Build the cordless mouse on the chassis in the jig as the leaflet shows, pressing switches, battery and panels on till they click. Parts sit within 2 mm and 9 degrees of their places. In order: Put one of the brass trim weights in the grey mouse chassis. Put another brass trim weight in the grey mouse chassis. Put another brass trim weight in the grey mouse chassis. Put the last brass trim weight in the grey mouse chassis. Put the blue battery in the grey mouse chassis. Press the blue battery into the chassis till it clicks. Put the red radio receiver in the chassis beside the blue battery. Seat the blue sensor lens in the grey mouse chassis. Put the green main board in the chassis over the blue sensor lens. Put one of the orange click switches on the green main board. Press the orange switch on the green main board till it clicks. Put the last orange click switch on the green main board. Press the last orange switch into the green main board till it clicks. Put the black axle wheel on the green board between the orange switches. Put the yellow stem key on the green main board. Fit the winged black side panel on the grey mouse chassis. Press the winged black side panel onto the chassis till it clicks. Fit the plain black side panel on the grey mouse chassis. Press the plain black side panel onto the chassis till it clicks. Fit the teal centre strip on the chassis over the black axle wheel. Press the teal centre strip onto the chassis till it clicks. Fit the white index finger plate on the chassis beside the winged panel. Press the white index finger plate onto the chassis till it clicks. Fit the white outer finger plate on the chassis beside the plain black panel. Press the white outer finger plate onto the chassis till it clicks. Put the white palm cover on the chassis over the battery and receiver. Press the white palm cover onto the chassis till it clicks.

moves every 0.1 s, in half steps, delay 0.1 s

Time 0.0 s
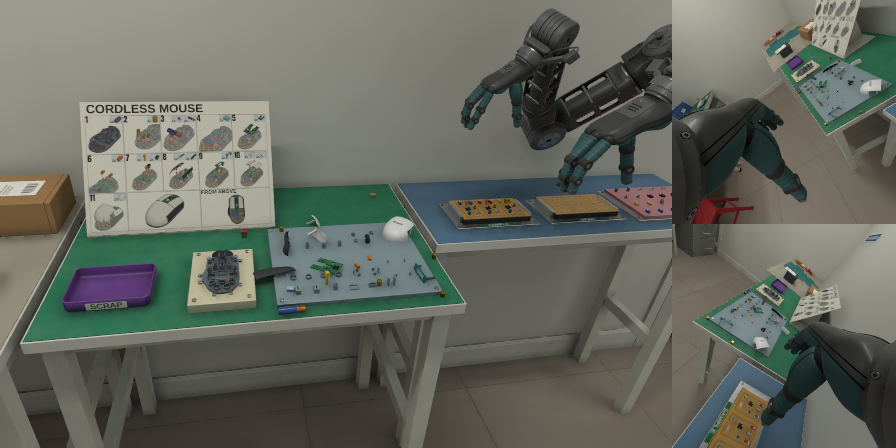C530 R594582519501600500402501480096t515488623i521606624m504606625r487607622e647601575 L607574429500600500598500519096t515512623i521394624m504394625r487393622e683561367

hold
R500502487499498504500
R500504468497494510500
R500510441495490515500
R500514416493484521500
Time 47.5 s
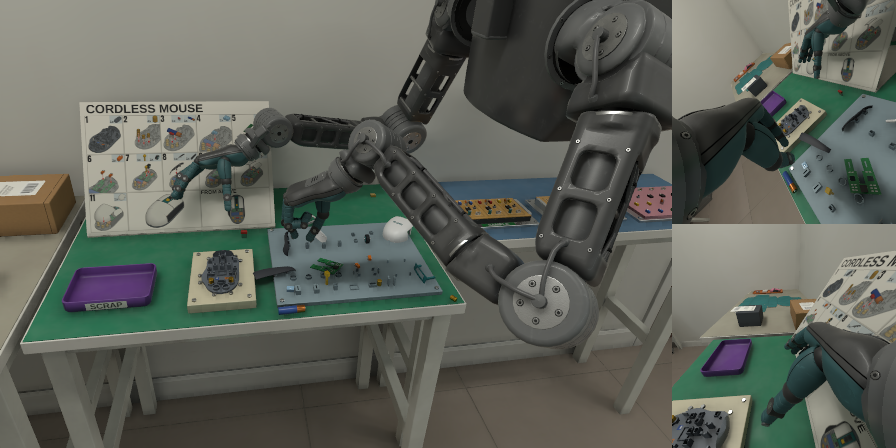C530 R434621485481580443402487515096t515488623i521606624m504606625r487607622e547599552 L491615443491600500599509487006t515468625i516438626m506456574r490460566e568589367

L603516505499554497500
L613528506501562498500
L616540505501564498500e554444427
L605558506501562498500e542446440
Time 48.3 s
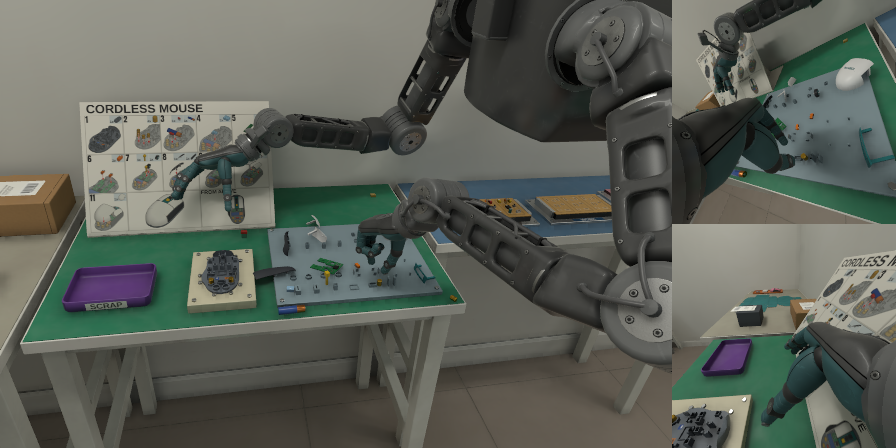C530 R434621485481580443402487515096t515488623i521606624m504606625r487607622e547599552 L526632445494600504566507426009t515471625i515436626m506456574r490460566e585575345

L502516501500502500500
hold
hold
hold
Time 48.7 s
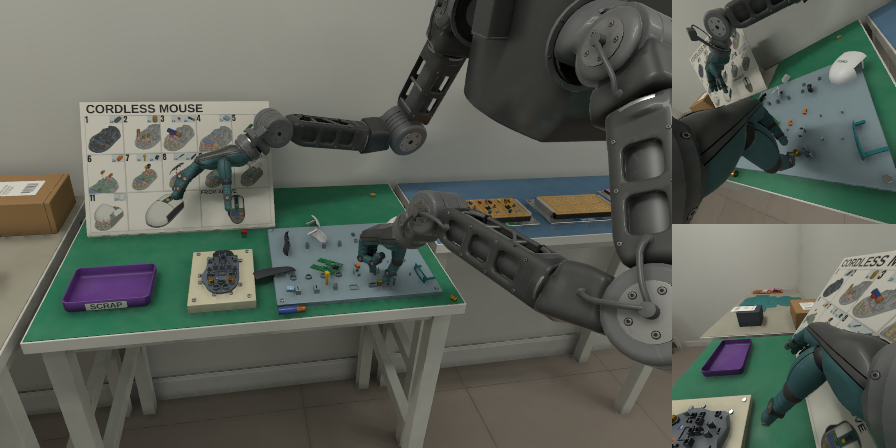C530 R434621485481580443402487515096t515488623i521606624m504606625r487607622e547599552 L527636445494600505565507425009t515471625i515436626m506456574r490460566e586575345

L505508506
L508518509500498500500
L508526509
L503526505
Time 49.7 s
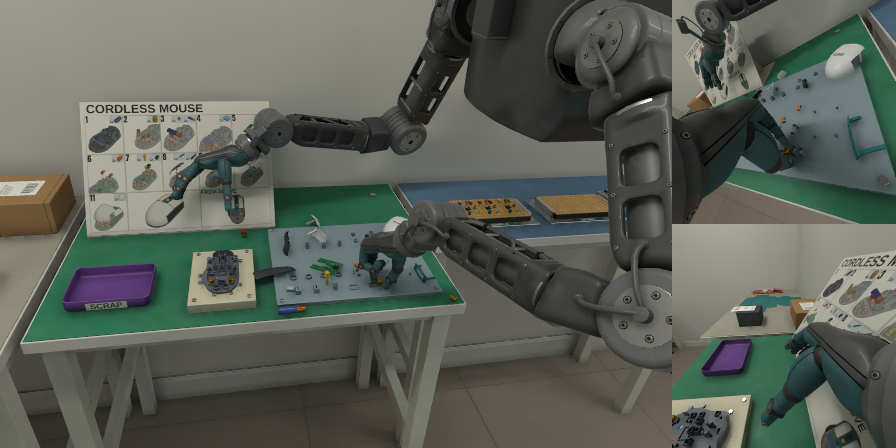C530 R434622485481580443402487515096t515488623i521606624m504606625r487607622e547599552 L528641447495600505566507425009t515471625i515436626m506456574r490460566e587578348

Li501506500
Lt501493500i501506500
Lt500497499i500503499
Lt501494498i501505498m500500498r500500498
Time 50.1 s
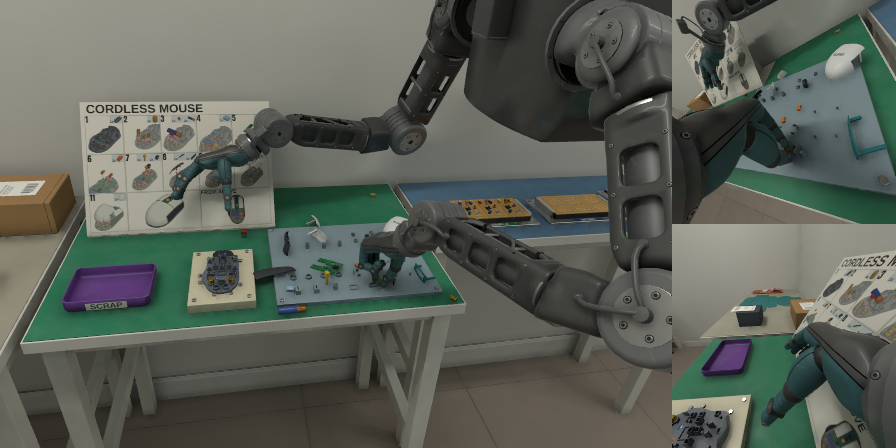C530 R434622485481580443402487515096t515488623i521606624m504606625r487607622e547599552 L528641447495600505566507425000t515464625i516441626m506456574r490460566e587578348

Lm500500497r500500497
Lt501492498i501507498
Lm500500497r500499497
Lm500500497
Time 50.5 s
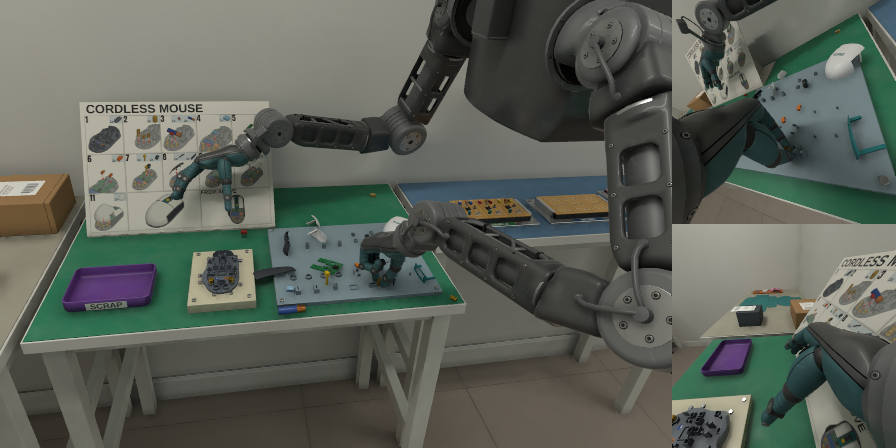C530 R434622485481580443402487515096t515488623i521606624m504606625r487607622e547599552 L528641447495600505566507425000t515463625i516442626m506456572r490460563e587578347

hold
L500498500
L500484500
L494468498500498500500
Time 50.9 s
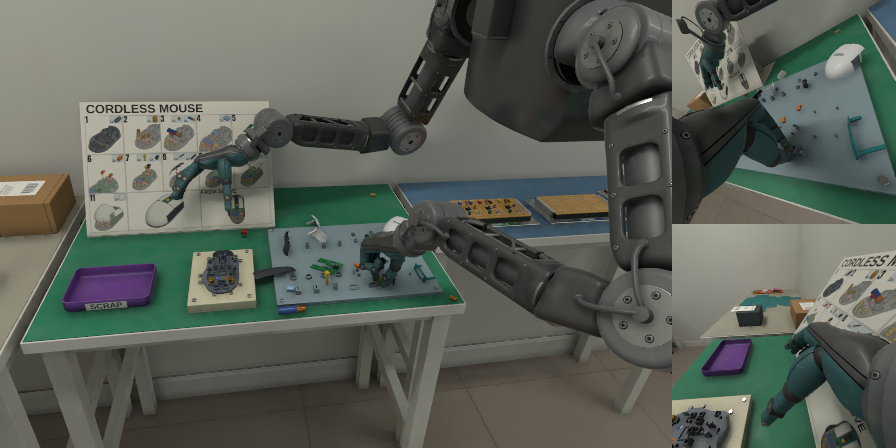C530 R434622485481580443402487515096t515488623i521606624m504606625r487607622e547599552 L528641447495600505566507425000t515463625i516442626m506456569r490459561e587578347

L464450493500488500500
L429444486500478500500
L398452483500476500500
L386468483500478500500
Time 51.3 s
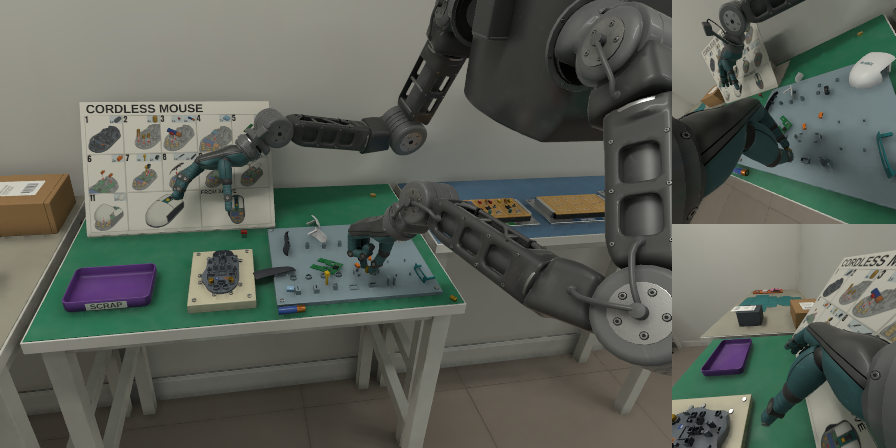C530 R434622485481580443402487515096t515488623i521606624m504606625r487607622e547599552 L519631445494600504573507432000t515463625i516442626m506456569r490459561e584577347

L380482481500482500500e437506522
L380488483500484500500e434504523
L380494481500486500500e435504528
L381498484500484500500e439506533
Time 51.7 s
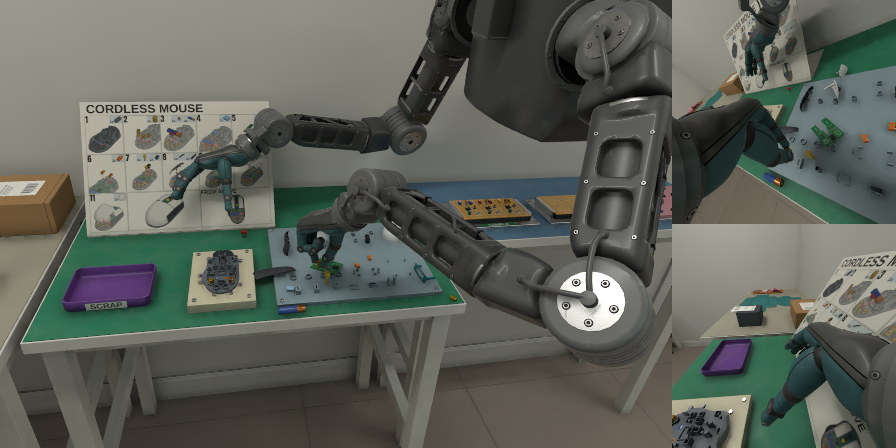C530 R434622485480580443402487515096t515488623i521606624m504606625r487607622e547599552 L495627441494600504581507442000t515463625i516442626m506456569r490459561e572579352

L381504484500484500500
L380508483499484502500
L380516481499482502500
L388522484499480502500
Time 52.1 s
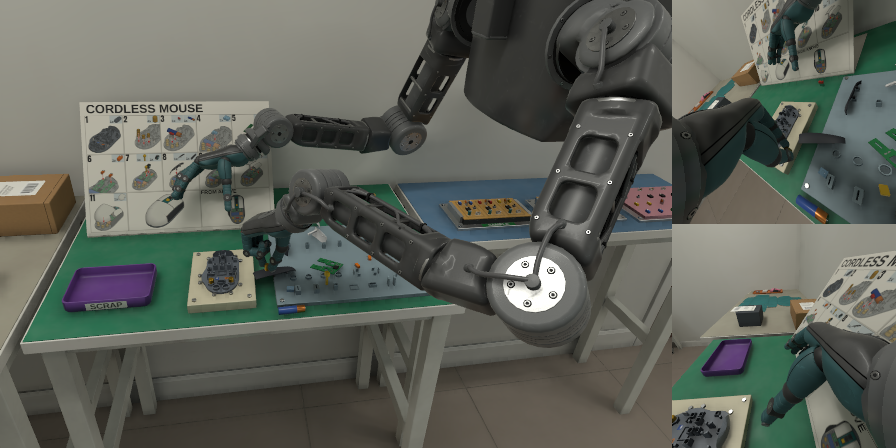C530 R434621485480580443402487515096t515488623i521606624m504606625r487607622e547599552 L470628438494600503587507451000t515463625i516442626m506456569r490459561e559580359

L416532488500480500500
L445534493499480502500
L476526497
hold
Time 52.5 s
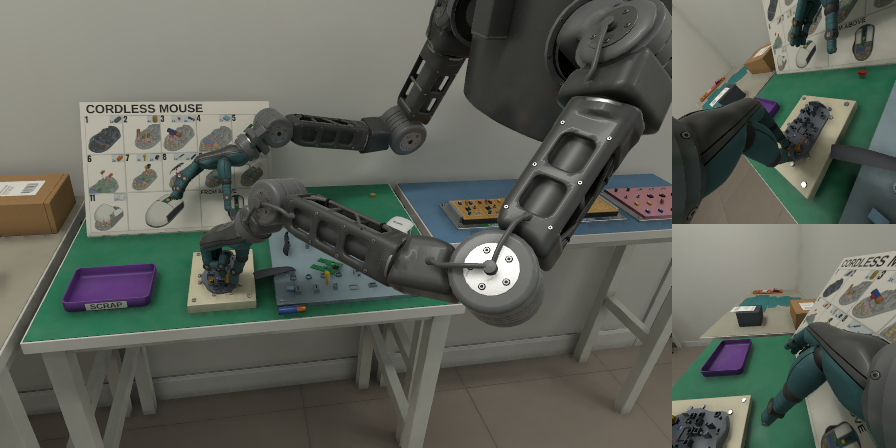C530 R434621485481580443402487515096t515488623i521606624m504606625r487607622e547599552 L455634435494600502593507464000t515463625i516442626m506456569r490459561e551582368

L499502497
L501500498500500500500
hold
hold
hold
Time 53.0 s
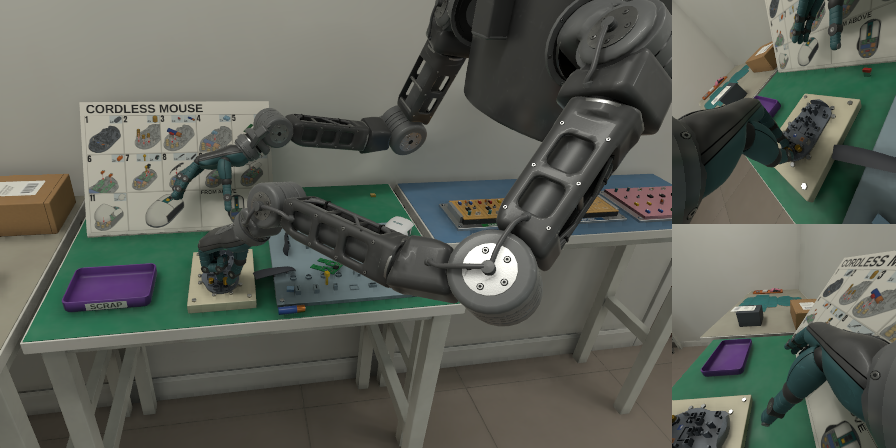C530 R434622485481580443402487515096t515488623i521606624m504606625r487607622e547599552 L454635435493600502593507464000t515463625i516442626m506456569r490459561e551582369

L499502497
hold
hold
L500502500
L500504500
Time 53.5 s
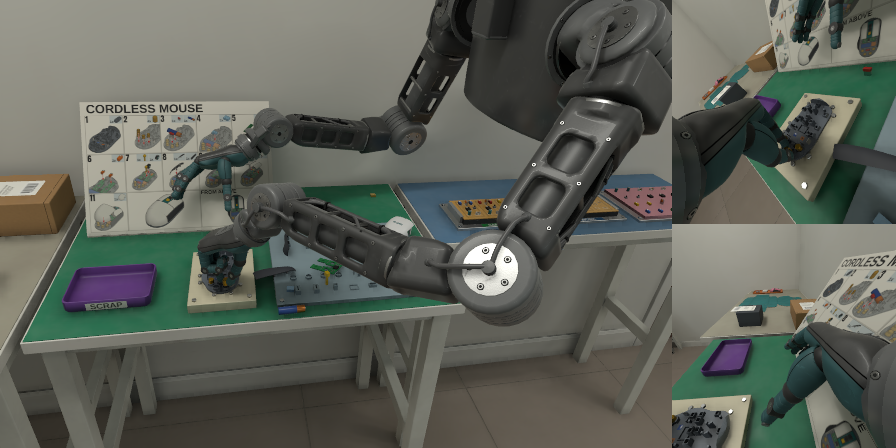C530 R434622485481580443402487515096t515488623i521606624m504606625r487607622e547599552 L454635435493600502593507464000t515463625i516442626m506456569r490459561e551582369

L500508500
L500508500
L500506500
hold
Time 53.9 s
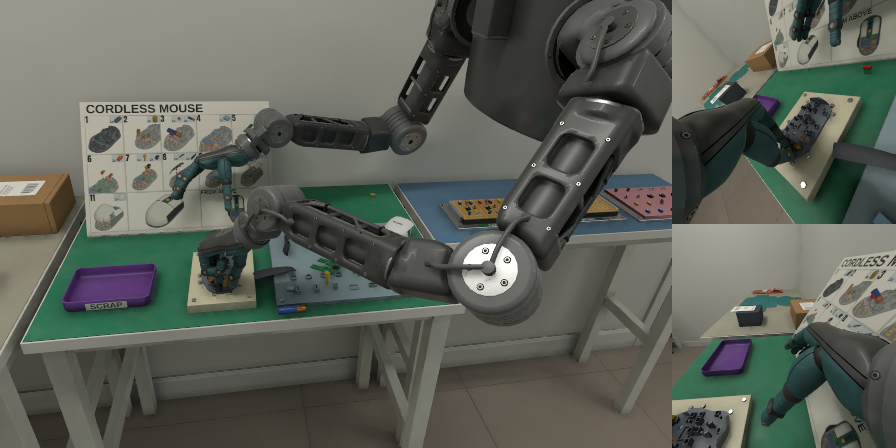C530 R434622485481580443402487515096t515488623i521606624m504606625r487607622e547599552 L454637435493600502593507464000t515463625i516442626m506456569r490459561e551583370

hold
hold
Lt500496499i500504499
Lt499500500i500501500
Lt500502500i500498500
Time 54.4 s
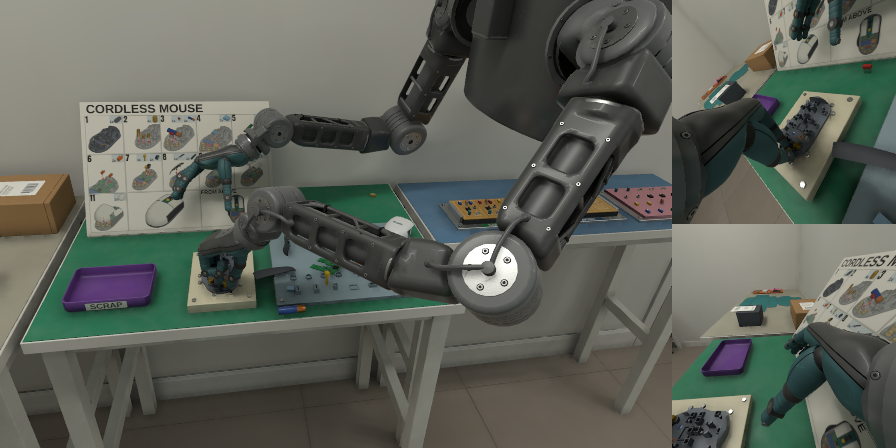C530 R434622485481580443402487515096t515488623i521606624m504606625r487607622e547599552 L454637435493600502593507464000t515463625i516442626m506456569r490459561e551583370

Lt500504500i499496500
Lt501504500i500495500
hold
hold
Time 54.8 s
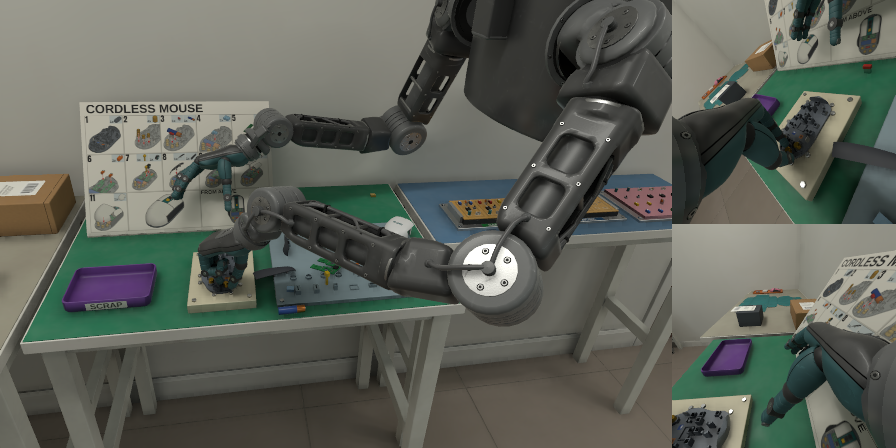C530 R434622485481580443402487515096t515488623i521606624m504606625r487607622e547599552 L454637435493600502593507464003t515466625i515440626m506456569r490459561e551583370

Li499497500
L501496503i499497500
L501490503i499496500
L502478501
L501466498t500500499i500501500m500500502r500500501
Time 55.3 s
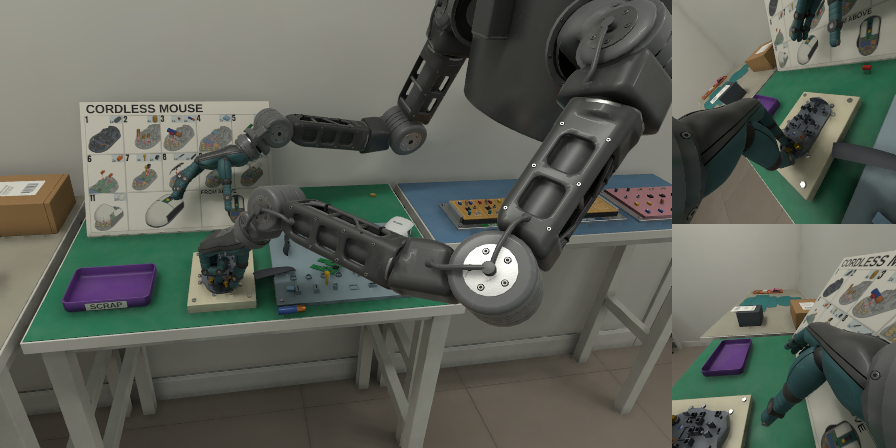C530 R434622485481580443402487515096t515488623i521606624m504606625r487607622e547599552 L454636435493600502593507464006t515468625i515437626m506456569r490459561e551583370

L501468498i501503500r500501503
Lt500499499i501504500m500500502r500501504
Li500503500m500500502
Lm500500502r500500502
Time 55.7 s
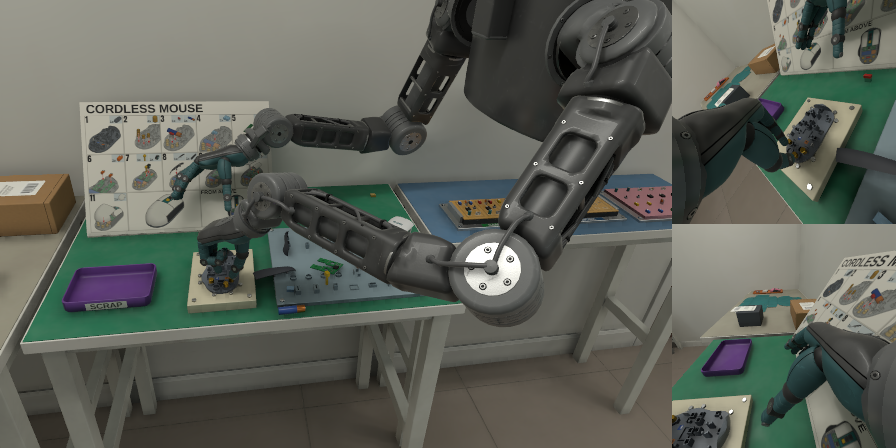C530 R434621485481580443402487515096t515488623i521606624m504606625r487607622e547599552 L454631435493600502593507464005t515468624i516438626m506456570r490460564e551581368

L500500500m500500502
L500498500m500500502
L502488501m500500502e496492492
L502480501
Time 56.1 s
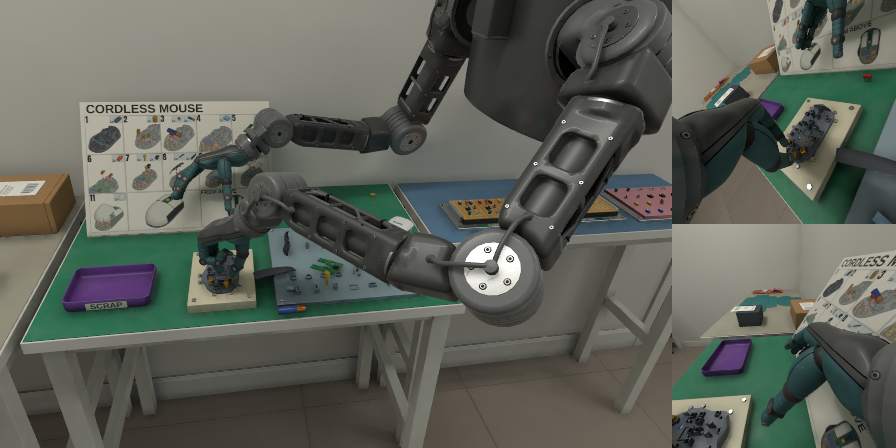C530 R434622485481580443402487515096t515488623i521606624m504606625r487607622e547599552 L455630435493600502593507464004t515467624i515439626m506456573r490460566e551581368

L501474498
L501476498
hold
L500494500
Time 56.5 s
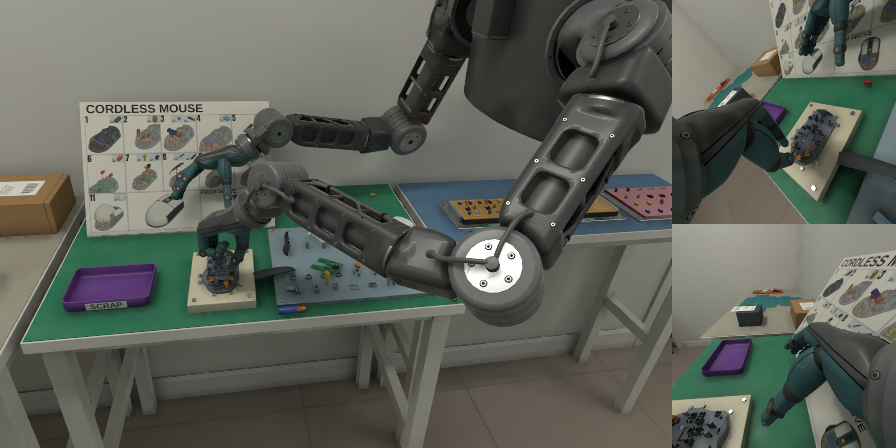C530 R434621485481580443402487515096t515488623i521606624m504606625r487607622e547599552 L455626435493600502593507464004t515467624i515440626m506456574r490460566e550580367

hold
hold
hold
B496500500
B484500500
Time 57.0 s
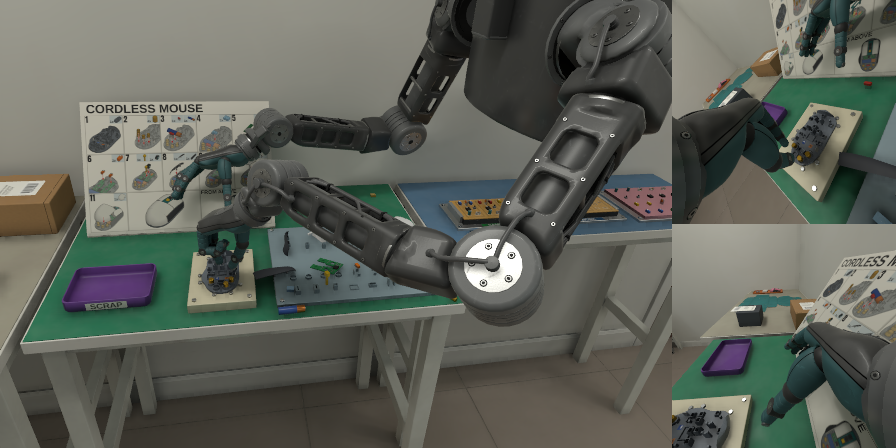C530 R434621485481580443402487515096t515488623i521606624m504606625r487607622e547599552 L455625435493600502593507464004t515467624i515440626m506456574r490460566e550579367

L504502501 B469500499
B461500499
B466500499
B481500499
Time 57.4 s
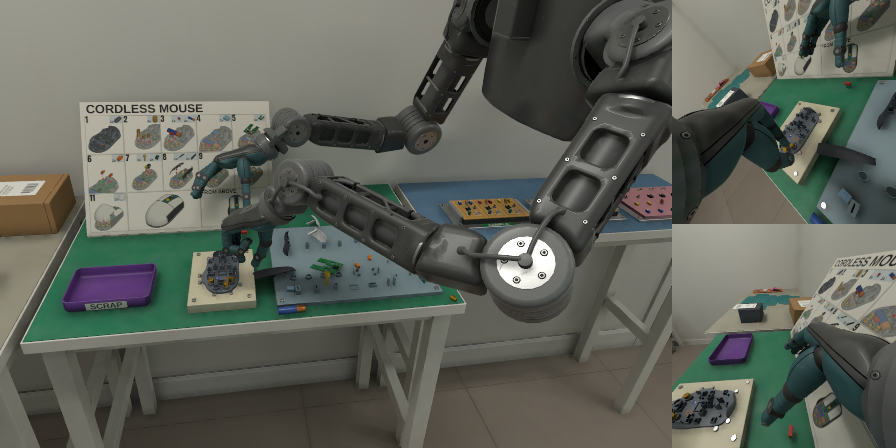C530 R447622488481580443402488516096t515488623i521606624m504606625r487607622e557599554 L467626437494600502593507464004t515467624i515440626m506456574r490460566e559579369

hold
hold
L496498499
hold
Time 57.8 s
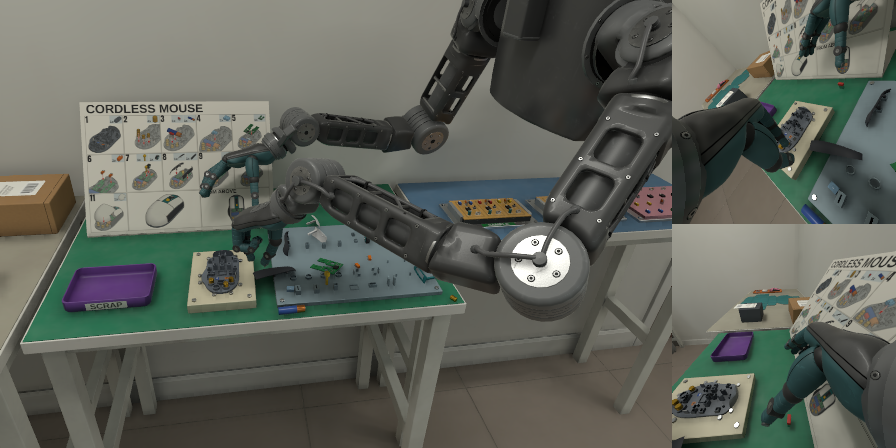C530 R448621488480579443402487516096t515488623i521606624m504606625r487607622e562599555 L469625438493600502593507464004t515467624i515440626m506456574r490460566e564579370

hold
hold
hold
Lt500503501i500495501
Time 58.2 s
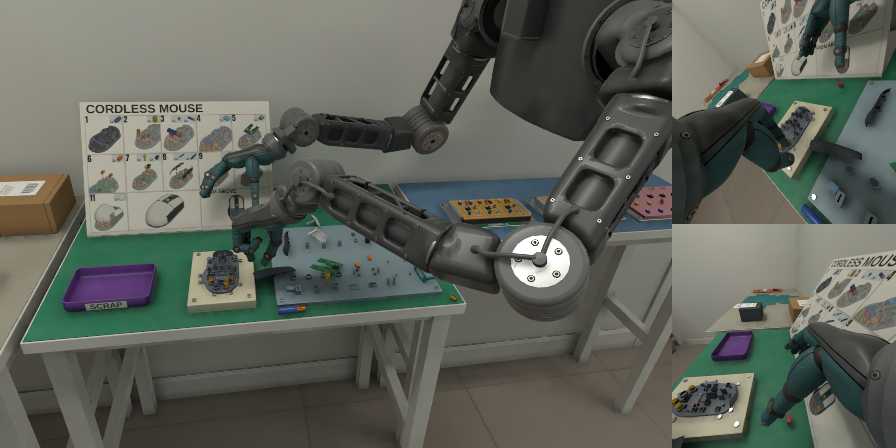C530 R448621489480580443402487516096t515488623i521606624m504606625r487607622e562599555 L469625438493600502593507464004t515467624i515440626m506456574r490460566e564579369

Lt499515503i499482503
Lt499531502i499467501
Lt500539498i500462497
Lt501532496i501472495
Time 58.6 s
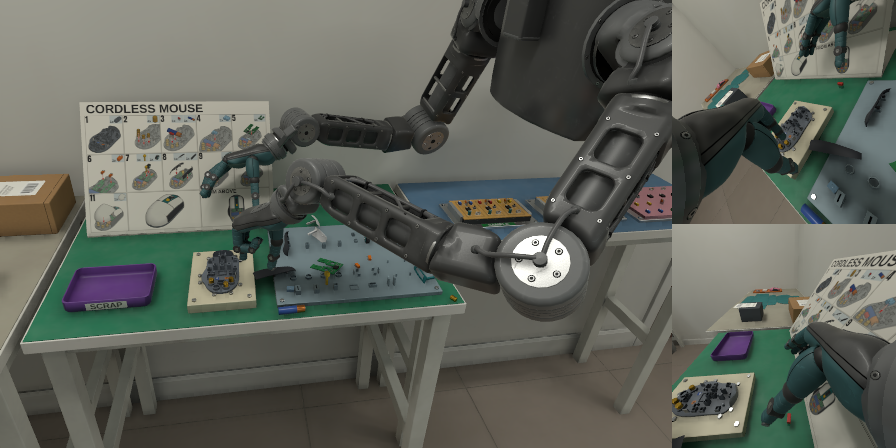C530 R449622489480580443402487516096t515488623i521606624m504606625r487607622e562599555 L469625438493600502593507464026t514481627i515423629m506456574r490460566e564579369

hold
hold
hold
hold
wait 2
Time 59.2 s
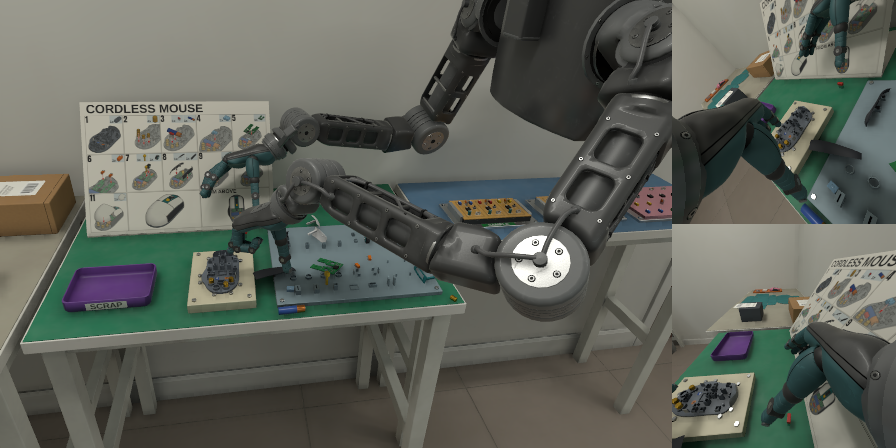C530 R449622489480580443402487516096t515488623i521606624m504606625r487607622e562599555 L469625438493600502593507464071t515512623i516395624m506456574r490460566e564579369

L506494502497516497500t500490501i500516500
L514486502493534496500t500488501i500518497
L533480502490552493500t500486500i500516494
L556478503488562490500t500489497i501514484
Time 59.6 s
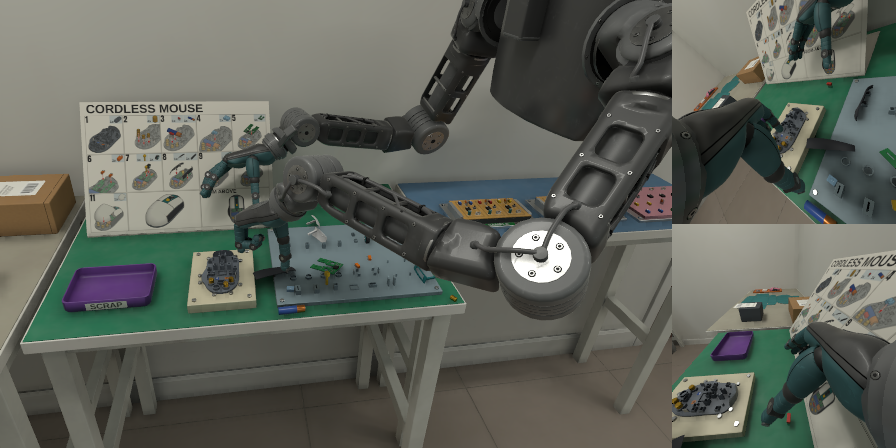C530 R449621489480580443402487516096t515488623i521606624m504606625r487607622e562599555 L471624438495600500587504450053t516502624i516411623m506456574r490460566e563577368

L582478505489566488500t500489490i501512486
L603480507490566486500t500487483i501511490
L621484508492566485500i501510497
L631488509493566483500t501489491i501511500
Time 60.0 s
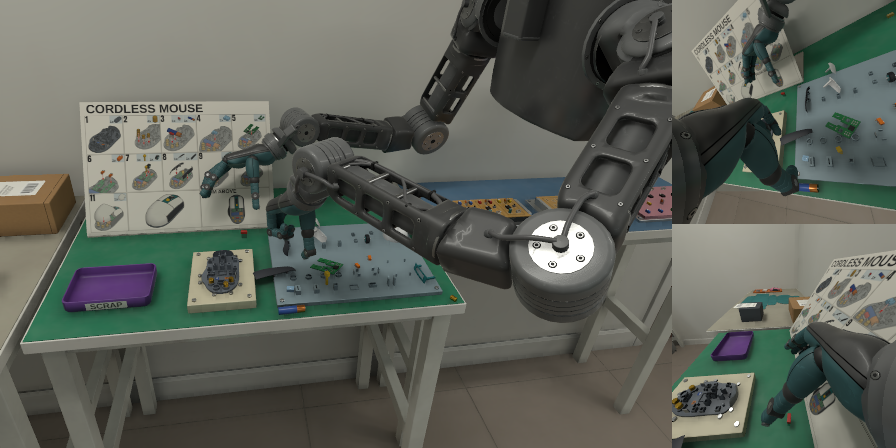C530 R449622489480580443402487516096t515488623i521606624m504606625r487607622e562599555 L488619439501600493556494417031t516487612i517426608m506456574r490460566e563571360

L637494509493564481500t501490497i500505500
L639500510493562481500t501488499i500505500
L641508510496562480500t501491500
L639514510496562478500t499502500i500502500
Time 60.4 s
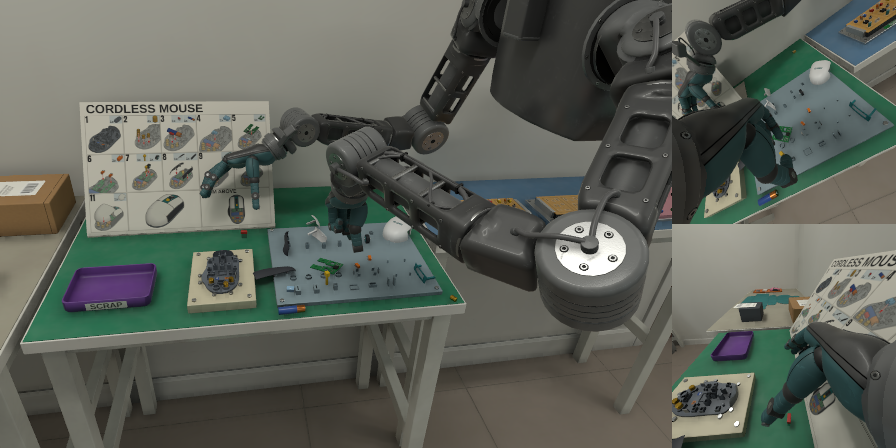C530 R449621489480580443402487516096t515488623i521606624m504606625r487607622e562599555 L516618441507599486514485402014t517475607i517434608m506456574r490460566e567568355

L637522509497562476500t500504499i501504499m500500498r500500498
L633532510499562477500t500499500i500501500m499500500r500500501
L623544509499564475500t501497500m500500501r500500501e497518516
L608554508499564475500t501496500
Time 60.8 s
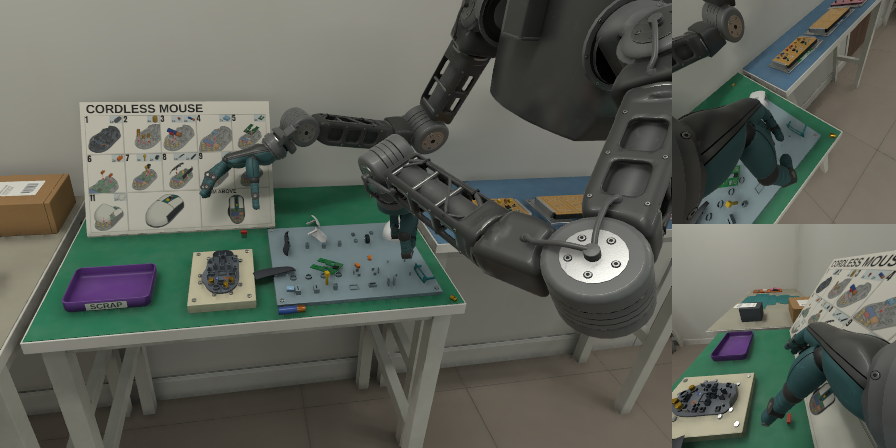C530 R449621489480580443402487516096t515488623i521606624m504606625r487607622e562599555 L543623443514597480470486406013t517474606i518437607m506457573r490460565e570570354

L586566508500564473500t500500499
L565576506502560473500t500499499i500502499m500500498r500500498
L539572504503550476500t500498500i500499500m499500500r500500499
L518558501503536482500t500498500i500502499m500500499
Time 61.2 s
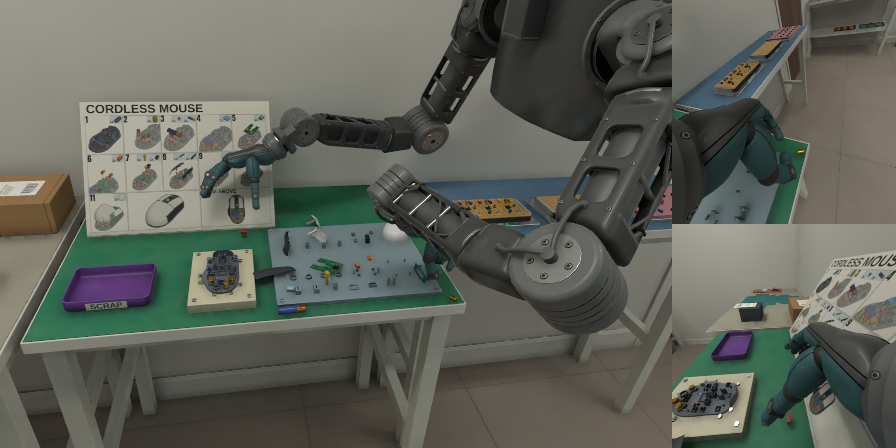C530 R449622489480580443402487516096t515488623i521606624m504606625r487607622e562599555 L560637444522594474431495428010t517472606i518437607m506457574r490460565e567576362

L506534500501520490500t500498500m500500498r500500498
Lt500499500i500499500m500500501r500500501
Li500499501
Lm500500502
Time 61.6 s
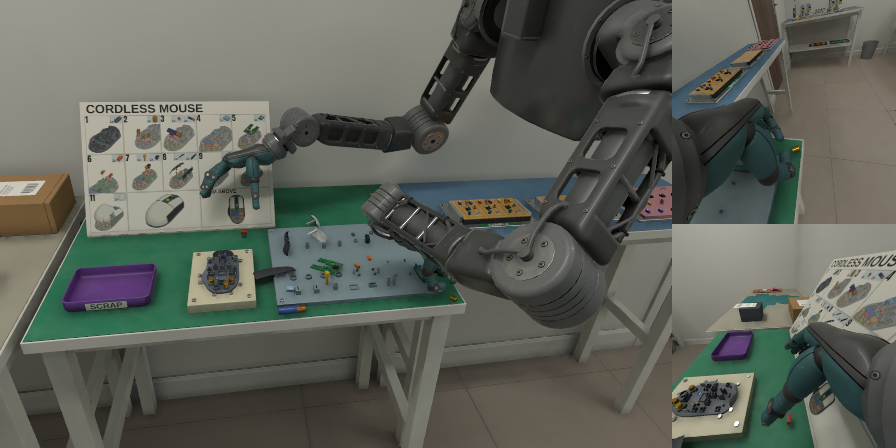C530 R449621489480580443402487516096t515488623i521606624m504606625r487607622e562599555 L561643444524593472422501437008t517470606i518437607m506457573r490460565e565579368

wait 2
L504504495
L510508488
L514514483
L514518483
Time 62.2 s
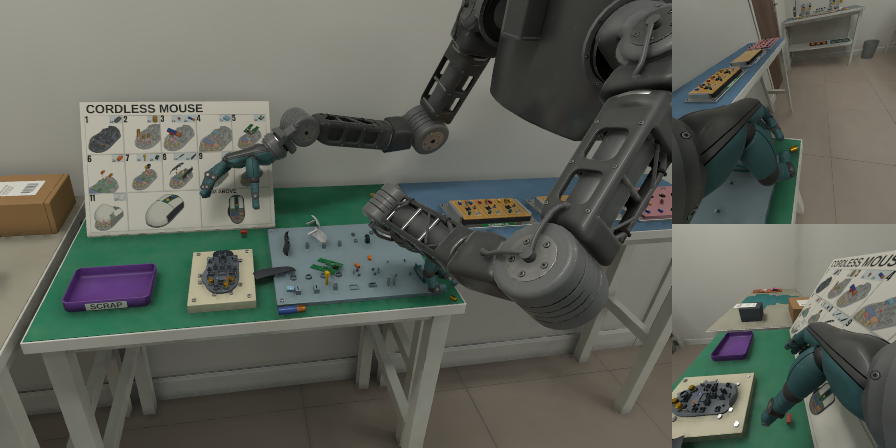C530 R449621489480580443402487516096t515488623i521606624m504606625r487607622e562599555 L562644443524593472423501437008t517470606i518436608m506457574r490460566e566579367

L509520490
L505518497
L500512500
hold
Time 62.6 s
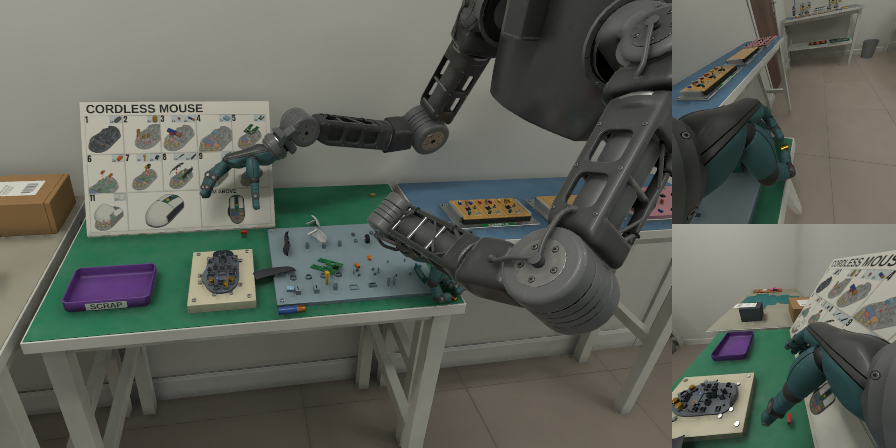C530 R449622489480580443402487516096t515488623i521606624m504606625r487607622e562599555 L564647441524593471423501437008t517470606i518436608m506457574r490460566e568579366

L500500500
hold
hold
L500502500
L500504500
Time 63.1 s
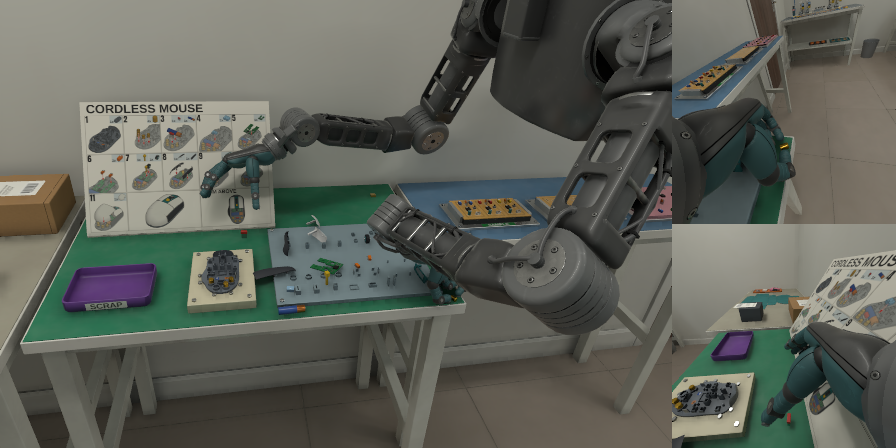C530 R449622489480580443402487516096t515488623i521606624m504606625r487607622e562599555 L564648441524593472423501437008t517470606i518436608m506457574r490460566e568580366

L500506500
L499508502
hold
L500498500
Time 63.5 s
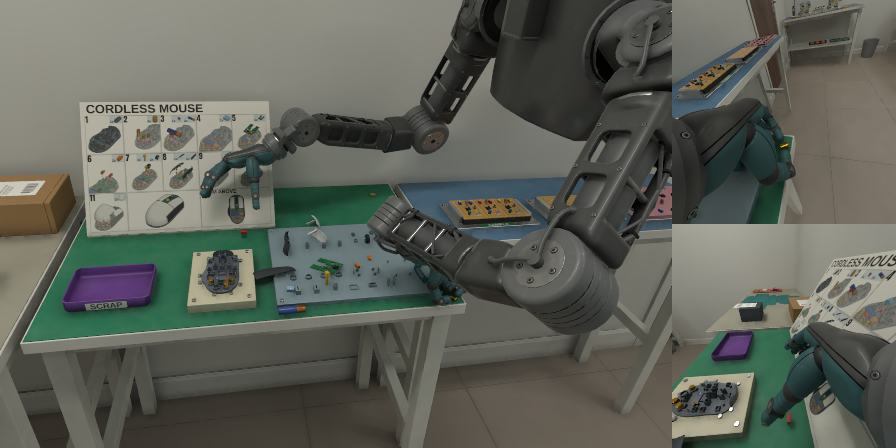C530 R449621488480580443402487516096t515488623i521606624m504606625r487607622e562599555 L564649441524593472422501437008t518470606i518436608m506457574r490460565e568580366

L499498497
Lr500500501
hold
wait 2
Lt500495500i500505500
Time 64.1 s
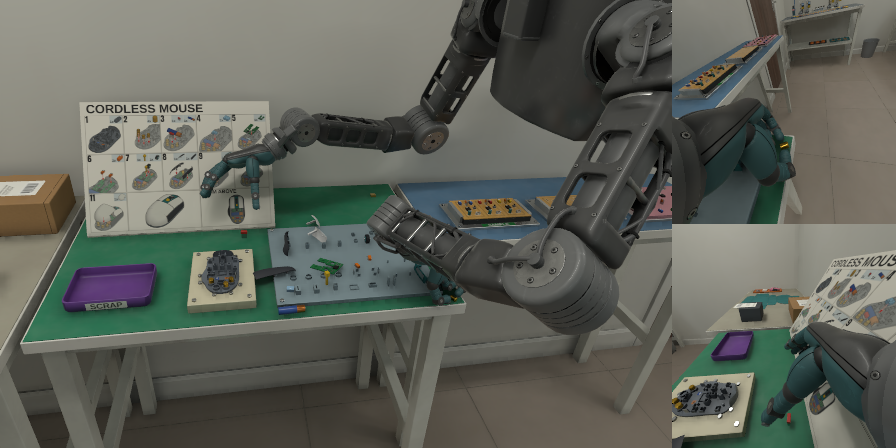C530 R449622489480580443402487516096t515488623i521606624m504606625r487607622e562599555 L564648441524593472422501437008t517470606i518436608m506457574r490460566e568580366

hold
Li500505500
Li501505500
Lt500499500i501505500
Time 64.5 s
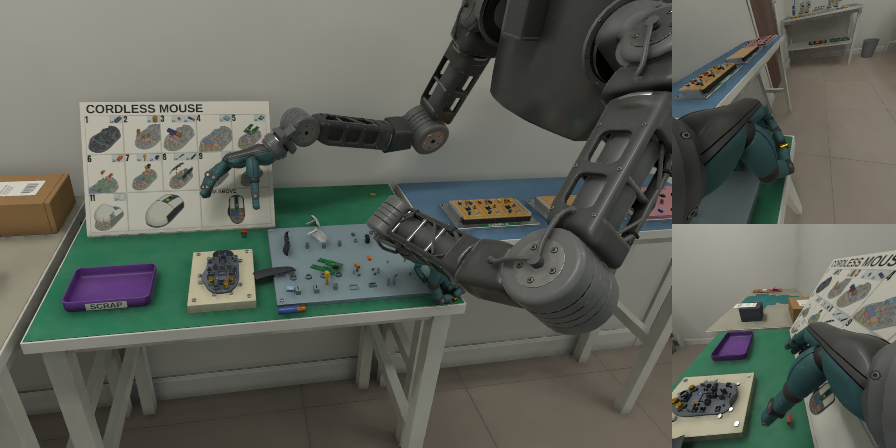C530 R449622489480580443402487516096t515488623i521606624m504606625r487607622e562599555 L564648441524593472422501437001t517465606i518441608m506457574r490460566e568580366

Lt500499500i501506499
Lt500501500i500501499
L500502500t500499499i500502498m500500499r500500499
Lt501497498i501503498m500500497r500500497
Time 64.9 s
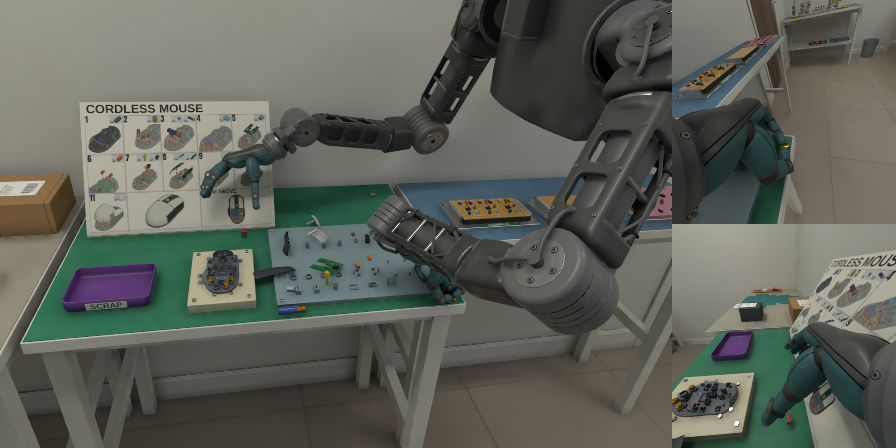C530 R449622489480580443402487516096t515488623i521606624m504606625r487607622e562599555 L564648441524593472422501437000t517466606i519445608m506457574r490460566e568580366

hold
Lt501496498m500500497r500500497
Li500504499m500500497r500500497
Lm500500497
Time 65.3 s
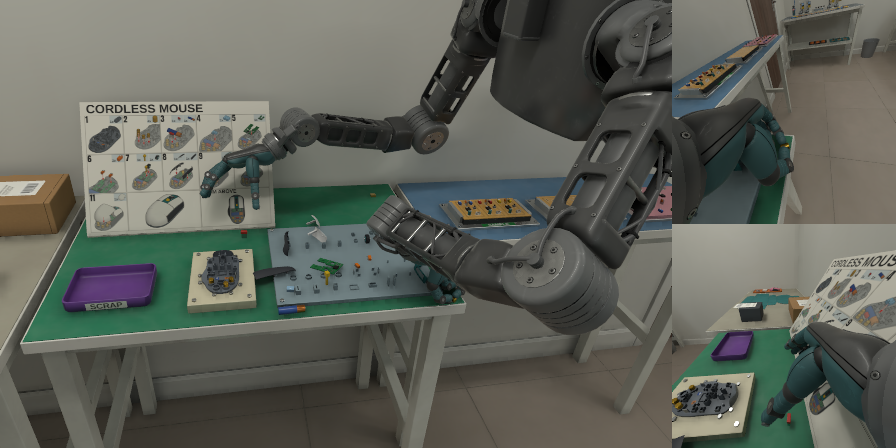C530 R449621489480580443402487516096t515488623i521606624m504606625r487607622e562599555 L564649441524593472423501437000t518465606i520445608m506457571r490460563e568580366

Lm500500497r500500497
Lt500498499i500502499m500500497
L500500500m500499498r500499498
L500490500r500499500
